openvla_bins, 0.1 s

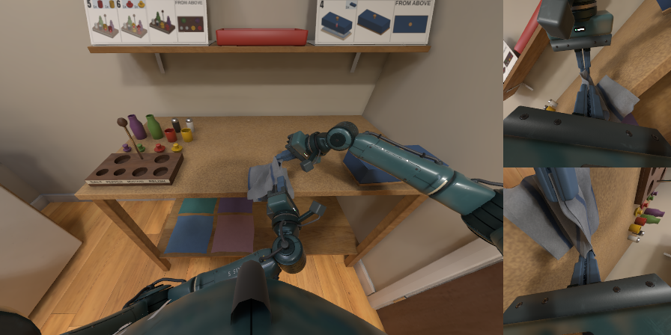R 100 -33 578, -60 22 77, -74 -51 -44, 2. L 91 42 506, 6 -66 75, 48 68 55, 3. Base. Head 0 41. Camera 471, 0 -75 -66

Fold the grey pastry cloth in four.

130 130 130 126 127 129 0 131 131 130 128 121 133 0 128 128 128 128 128
